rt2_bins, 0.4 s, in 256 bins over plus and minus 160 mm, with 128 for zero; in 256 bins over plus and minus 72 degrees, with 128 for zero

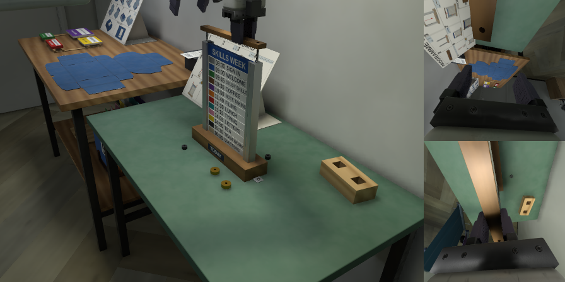R 475 -57 1099, -1 -3 -100, 100 0 -1, 25. L 446 175 1139, 0 43 -90, -100 0 0, 80. Camera -94 -813 1337, 46 73 -50, 85 -53 1

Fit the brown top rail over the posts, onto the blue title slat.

0 128 127 126 128 128 128 254 128 128 128 128 128 128 37
